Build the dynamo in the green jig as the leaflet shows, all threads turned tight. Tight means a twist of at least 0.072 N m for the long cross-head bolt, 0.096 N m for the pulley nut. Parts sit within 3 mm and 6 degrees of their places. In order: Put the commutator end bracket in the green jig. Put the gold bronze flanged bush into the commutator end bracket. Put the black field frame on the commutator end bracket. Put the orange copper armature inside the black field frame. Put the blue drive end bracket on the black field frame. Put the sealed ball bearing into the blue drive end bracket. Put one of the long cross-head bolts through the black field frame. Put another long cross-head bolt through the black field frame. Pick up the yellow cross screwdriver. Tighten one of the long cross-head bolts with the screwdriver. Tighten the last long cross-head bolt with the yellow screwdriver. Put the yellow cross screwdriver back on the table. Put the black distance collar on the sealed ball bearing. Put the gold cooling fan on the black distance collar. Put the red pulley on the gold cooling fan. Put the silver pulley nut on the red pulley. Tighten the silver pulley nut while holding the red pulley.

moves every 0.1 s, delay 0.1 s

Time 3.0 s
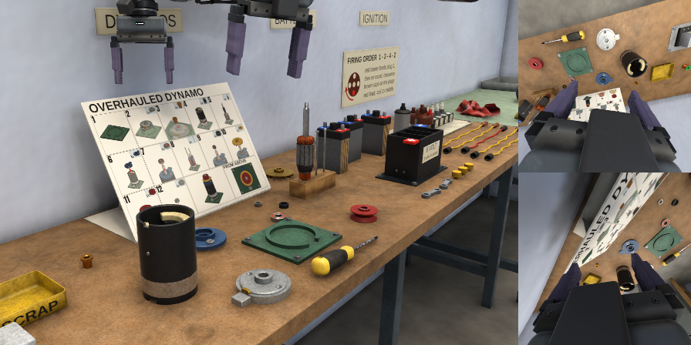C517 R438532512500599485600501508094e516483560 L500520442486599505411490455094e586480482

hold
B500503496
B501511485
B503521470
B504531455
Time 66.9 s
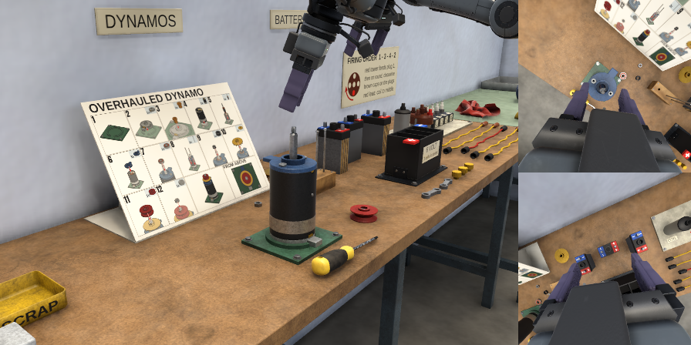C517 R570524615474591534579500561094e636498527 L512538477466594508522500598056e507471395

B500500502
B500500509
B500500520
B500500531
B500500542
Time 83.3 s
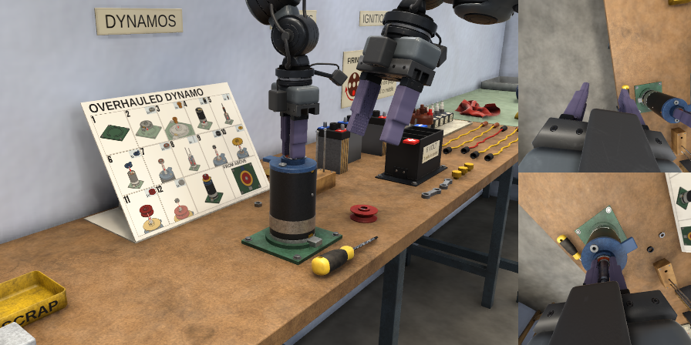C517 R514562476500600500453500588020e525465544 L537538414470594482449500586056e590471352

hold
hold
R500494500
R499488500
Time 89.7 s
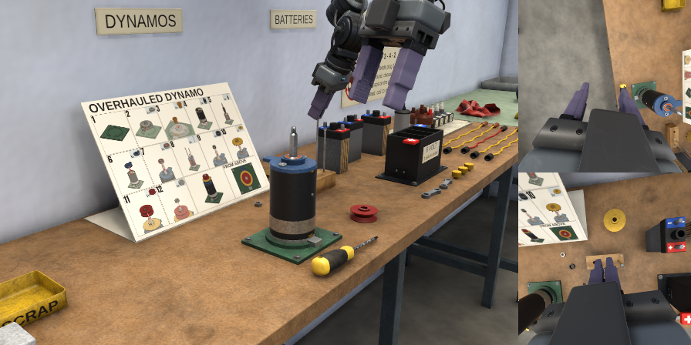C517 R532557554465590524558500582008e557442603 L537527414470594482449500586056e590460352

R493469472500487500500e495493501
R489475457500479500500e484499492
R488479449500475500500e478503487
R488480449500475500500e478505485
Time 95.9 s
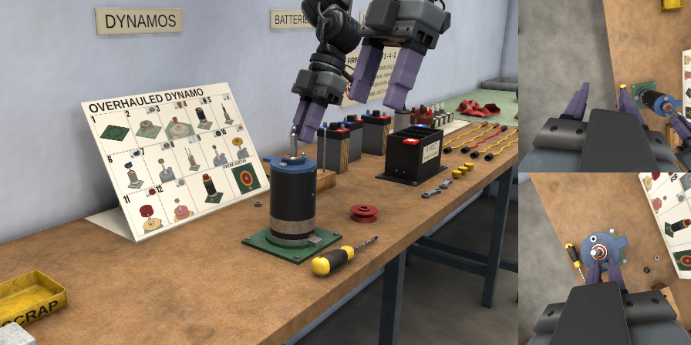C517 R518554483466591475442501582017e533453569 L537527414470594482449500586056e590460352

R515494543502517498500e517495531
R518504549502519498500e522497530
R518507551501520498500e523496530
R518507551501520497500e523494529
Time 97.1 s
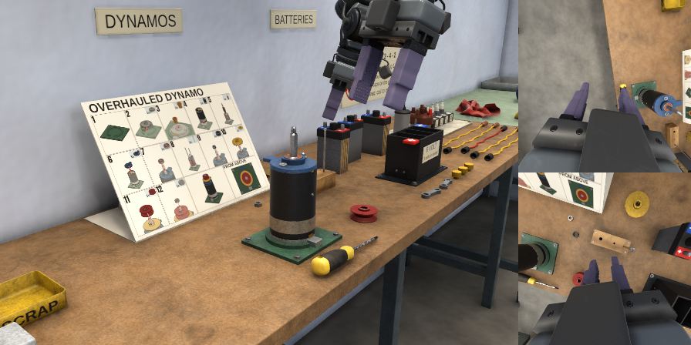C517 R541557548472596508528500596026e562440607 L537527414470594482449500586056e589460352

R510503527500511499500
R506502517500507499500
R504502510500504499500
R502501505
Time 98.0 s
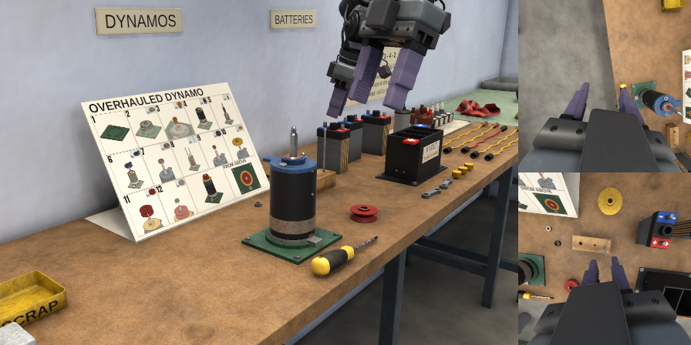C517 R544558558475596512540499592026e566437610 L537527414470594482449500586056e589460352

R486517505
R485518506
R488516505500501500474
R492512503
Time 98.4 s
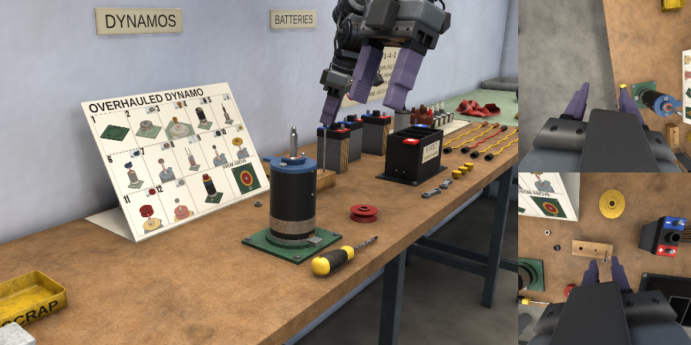C517 R540564559475596511540500592026e564439608 L537527414470594482449500586056e589460351

R495507502
hold
hold
hold
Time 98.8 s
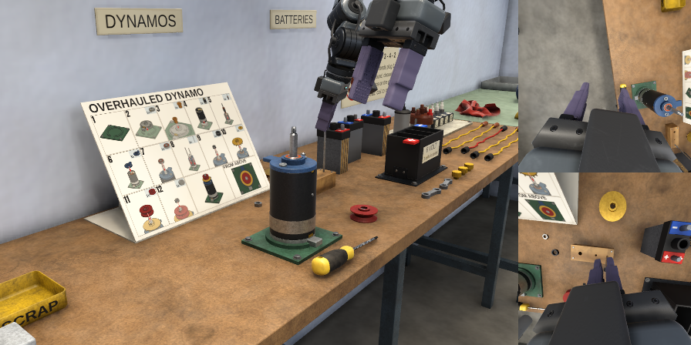C517 R537567560475596511541500591008e563441606 L537527414470594482449500586056e589460351

R500490500
R500480500e502486508
R500476501e503484509
R500474500e506483510
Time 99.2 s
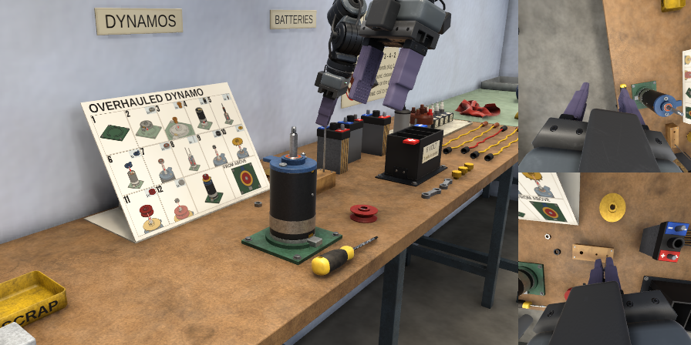C517 R537562560475596511541500591008e564437609 L537527414470594482449500586056e590460352

R498469497500499500500e507483510
R495465492500497500500e504483509
R487467480500493500500e495491502
R480471467500490500500e483500494
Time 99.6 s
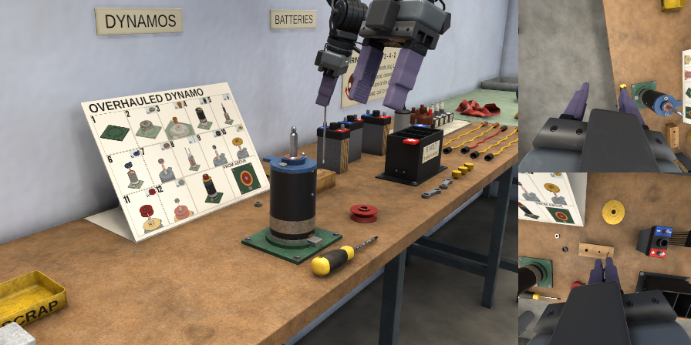C517 R536549559474596511539500592008e566431612 L537527414470594482449500586056e589460352

R476473460500488500500e474506487
R475474459500487500500e470508484
R475474460500488500500e467508480
R476474460500488500500e464507475
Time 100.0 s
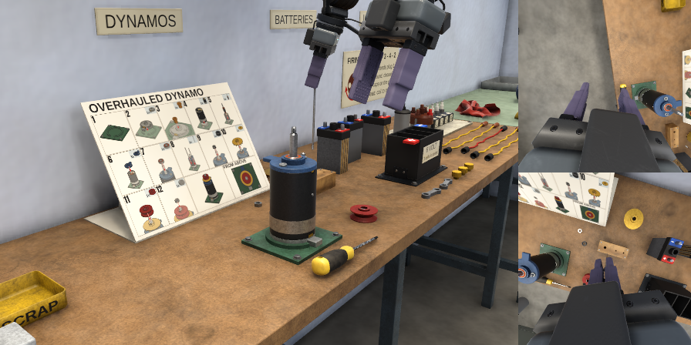C517 R526535540473596505519501598008e553433606 L537527414470594482449500586056e590460352

R477475459500487500500
R477476458501486500500
R479478457501486500500
R480480455500485500500
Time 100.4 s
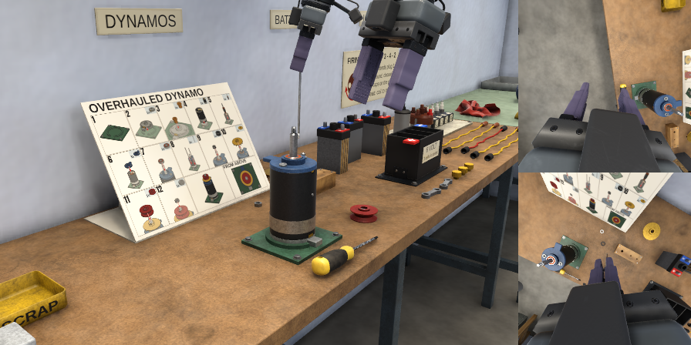C517 R516524522472596499499500600008e537436592 L537527414470594482449500586056e590460352

R483482453500484500500e467498464
R486485451500483500500e469497462
R489489450500482500500
R493493451500482500500
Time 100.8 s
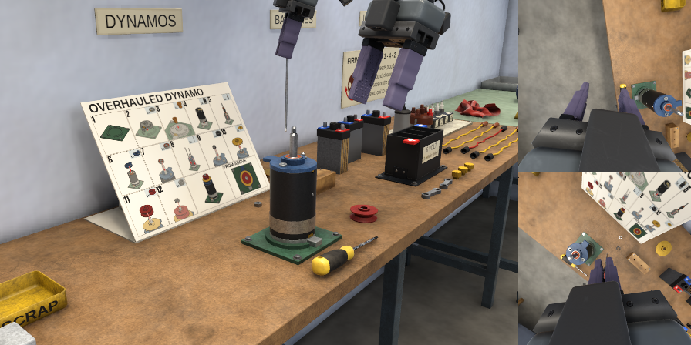C517 R509517501473596493474500597008e524435576 L537527414470594482449500586056e590460352

R496497452500482500500
R498499453500482500500
R499501455500483500500e487501466
R500503459500485500500e489500469
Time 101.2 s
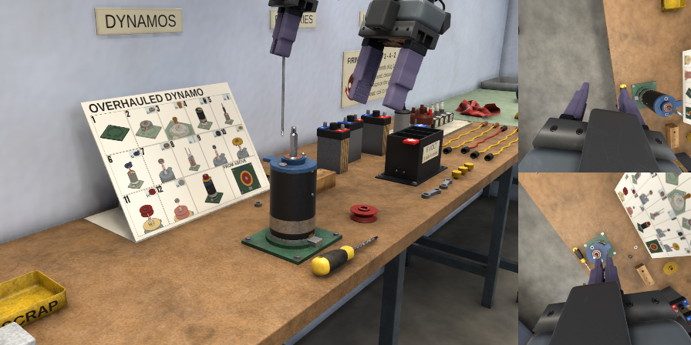C517 R508516482476596487452500588008e519437564 L537527414470594482449500586056e590460352

R500508472499490500500
R500513485499494500500
R500513495
R500508499
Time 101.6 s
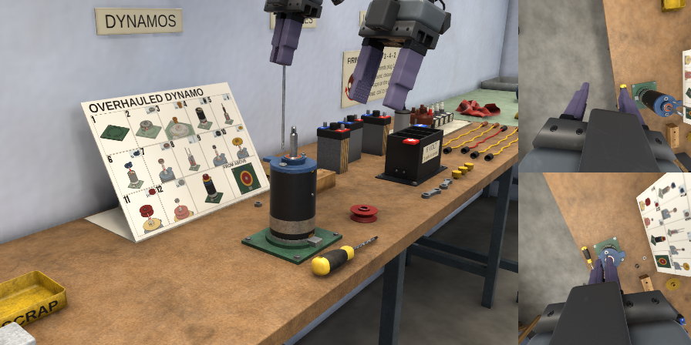C517 R508520469478596482437500578008e517439554 L537527414470594482449500586056e589460352

R500503501
R500501501
hold
hold
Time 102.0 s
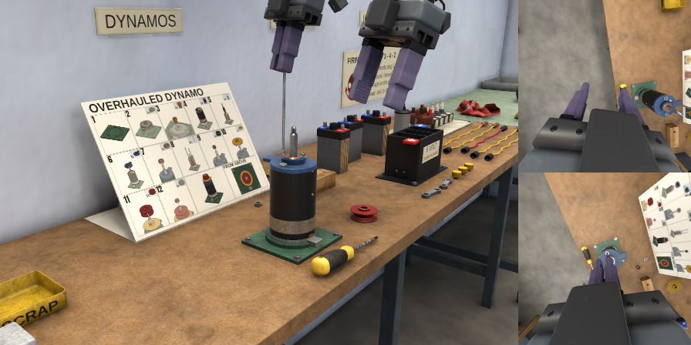C517 R508521469478596482437500578008e518439554 L537527414470594482449500586056e589460352

R499505500
R499510499501500499500
R500510499
R500507499
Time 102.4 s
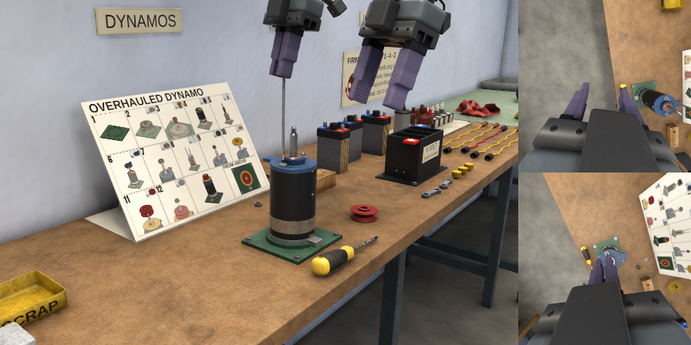C517 R507525469479596483437500578008e518441553 L537527414470594482449500586056e589460352

R500505500
R500504500
hold
hold
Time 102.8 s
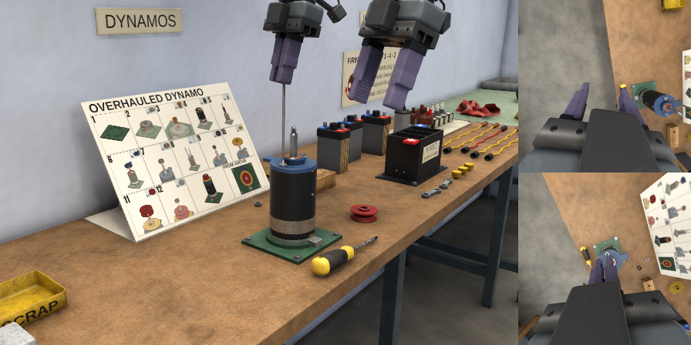C517 R507526469479596483437500578008e519442553 L537527414470594482449500586056e589460352

hold
R500511500
R500523500
R501533500
R500537500e507512497
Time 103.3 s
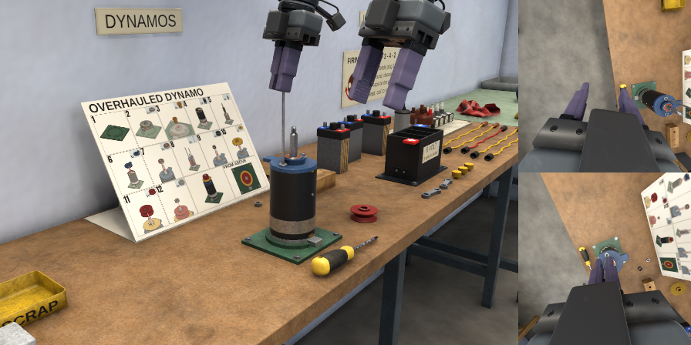C517 R507533469479596483437500578008e521446552 L537527414470594482449500586056e589460352

R500532500
R500523500
R500514501
R500508501
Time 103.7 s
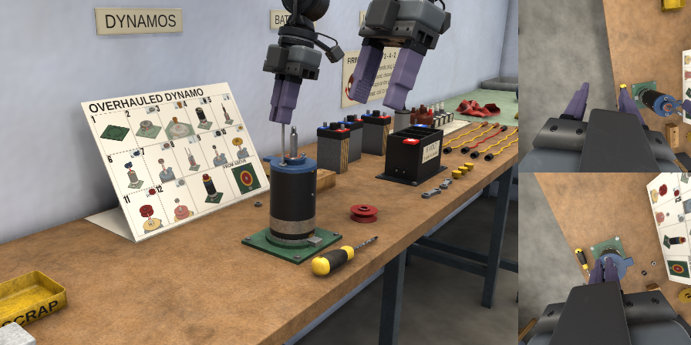C517 R507546469479596483437500578008e523449551 L537527414470594482449500586056e590460352

hold
R500501500
hold
hold
R500508500
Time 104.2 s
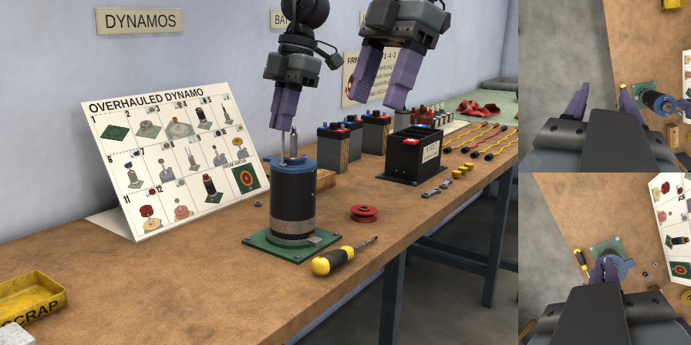C517 R507547469479596483437500578008e523450551 L537527414470594482449500586056e590460352

R500518500
R501525500
R500526500e504508492
R500521500e503506492
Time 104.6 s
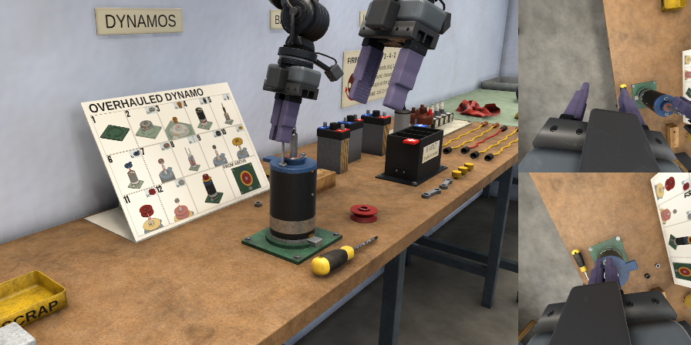C517 R507556469479596483438500578008e525453548 L537527414470594482449500586056e589460352

R500514500e503504495
R500510500
R500507500
hold
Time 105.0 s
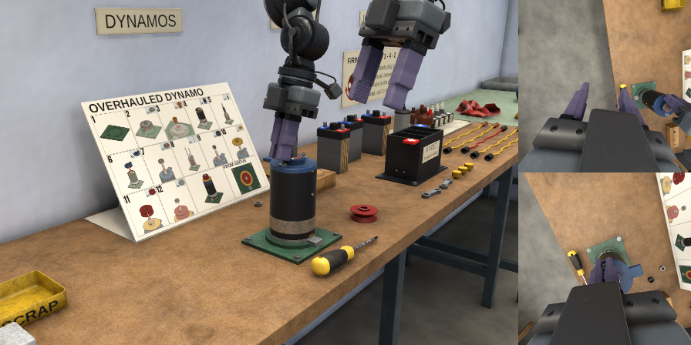C517 R507562469479596483437500578008e526455546 L537527414470594482449500586056e590460352

hold
hold
R500500500500500500510
R500500500500500500509
hold
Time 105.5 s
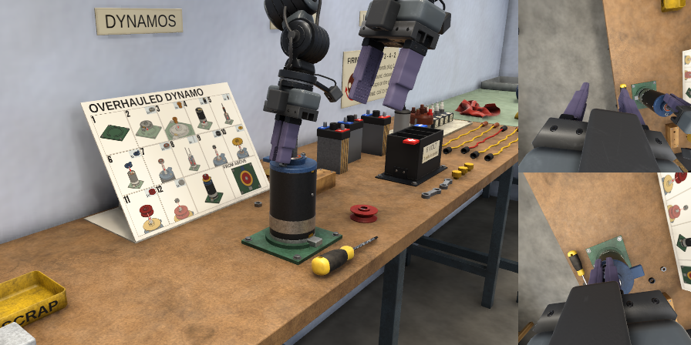C517 R507562468479596483437501578008e527455546 L537527414470594482449500586056e590460352

hold
hold
hold
R500495500
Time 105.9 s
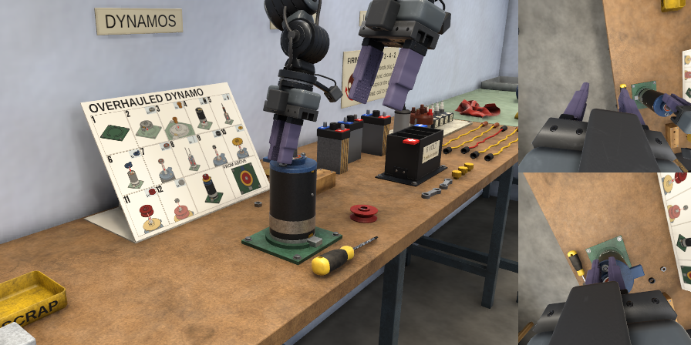C517 R507562469479596483437500578017e527455546 L537527414470594482449500586056e590460352

R500485500
R500475501
R500467500e492487510
R499468500e491487508
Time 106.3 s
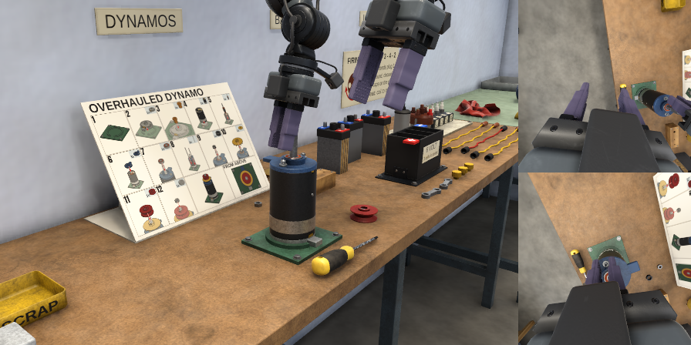C517 R508554469479596483437500578017e525453549 L537527414470594482449500586056e590460352

R499475499e494491505
R500484500e497494503
R500491500
R500496500
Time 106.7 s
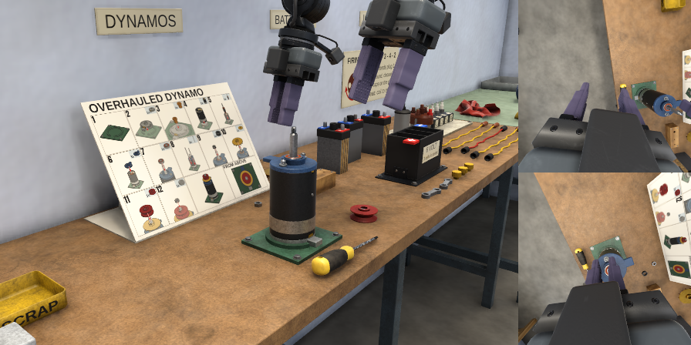C517 R507544469479596483437500578017e523449551 L537527414470594482449500586056e590460352

R500498500 L500500500
hold
hold
hold
B497503502
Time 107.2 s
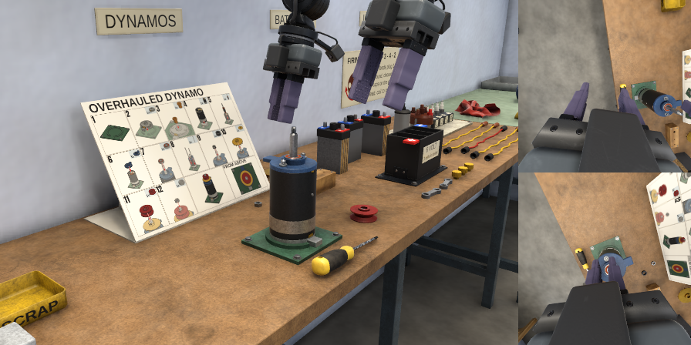C517 R507544469479596483437500578017e522448551 L537527414470594482449500586056e590460352

B489511509
B479521519
B469531527
B462537532
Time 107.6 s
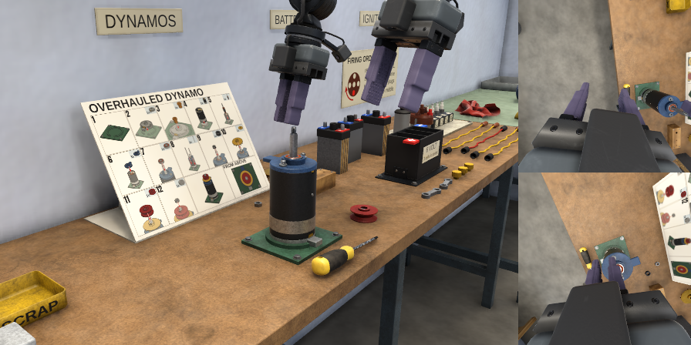C517 R514544459480596482434500575017e527448539 L545527406471594481446500584056e604460343

B461538533
B464535531
B470530526
B479521518
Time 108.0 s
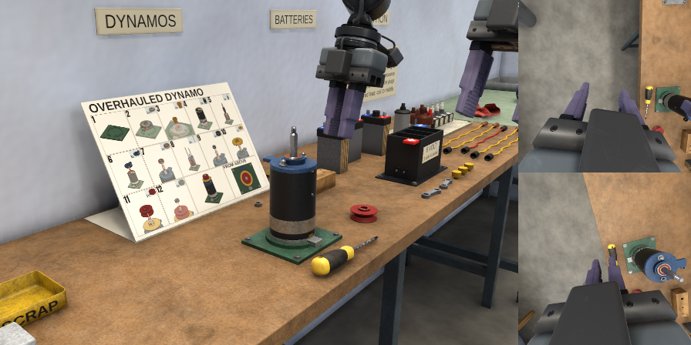C517 R533544434482596480427501569017e538448517 L570527385473594478438500578056e633460329

B490509508
hold
hold
hold
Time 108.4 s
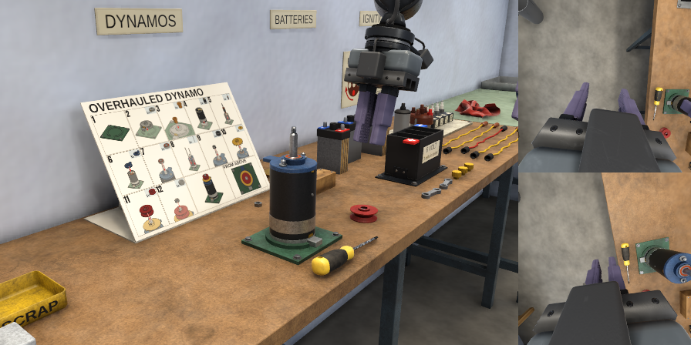C517 R538544430482596480426500567017e540448514 L576527381473594477436500577056e638460327

hold
hold
R500509505500500501529
R500520511499500501500
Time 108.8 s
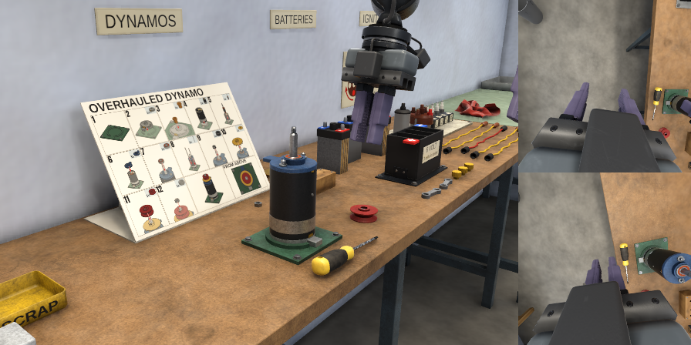C517 R538544429482596480426500567017e540449514 L576527380473594477436500577056e638460327

R501531518498500501500
R501537523497500502500e509509517
R501542525497500503500e509510515
R500543526497500503500e511512512
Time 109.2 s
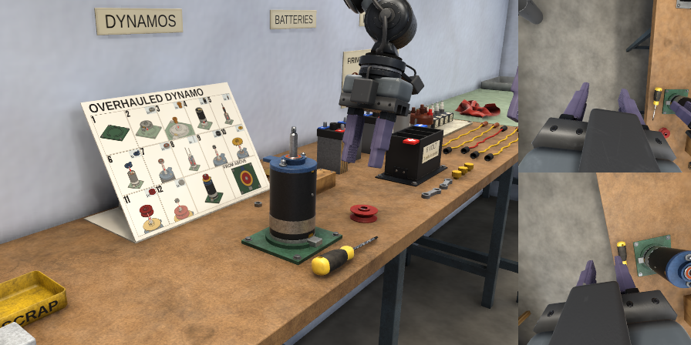C517 R538558438480595477426500567046e544453521 L576527380473594477436500577056e638460327

R501543526497500502500e512513509
R501543526497500503500e514514506
R500541524498500503500e515516503
R501536522498501502500e514515500
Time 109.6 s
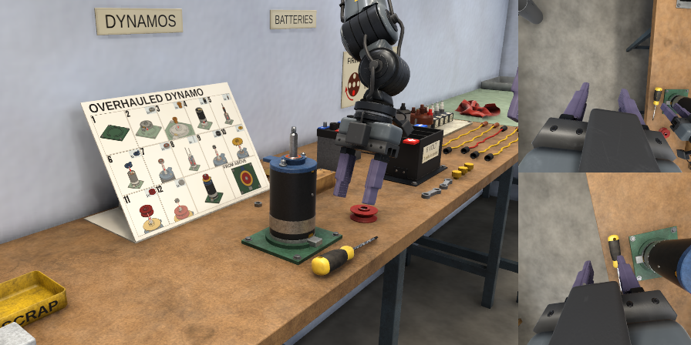C517 R538578449476593473426500567046e550459523 L576527380473594477436500577056e638460327

R500527516498501502500
R500519511
R500512506
R500506503
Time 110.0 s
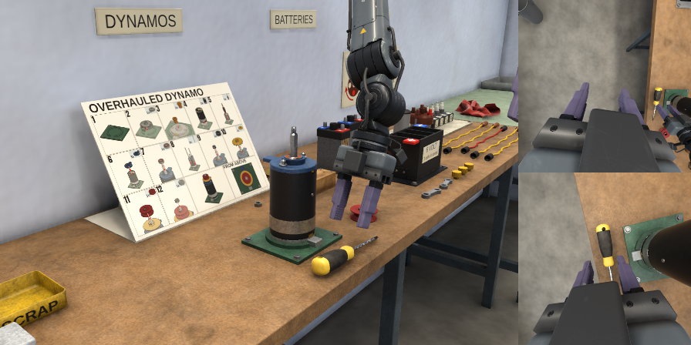C517 R538589456474592472426500568046e554464523 L576527380473594477436500577056e638460327

R500502501499500500500
hold
hold
R500500500
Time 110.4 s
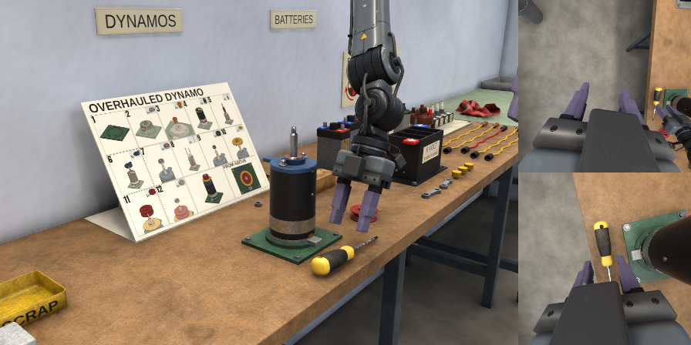C517 R538590456474592471426500568046e554464523 L576527380473594477436500577056e638460327

R500502500
R500509501
R500517500
R500521500
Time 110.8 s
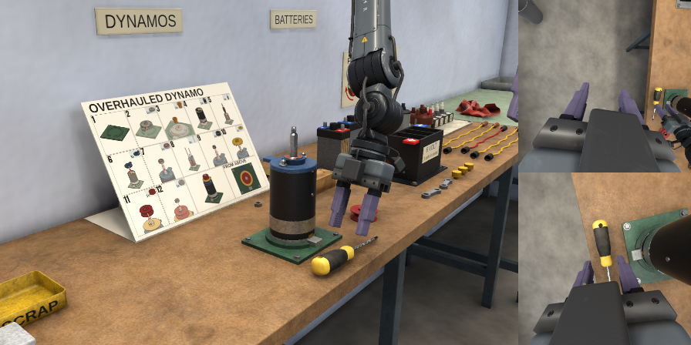C517 R538594457474592471426500568046e557466520 L576527380473594477436500577056e638460327

R499521500
R499518500
R500515500501500500460
R501510500501500500460
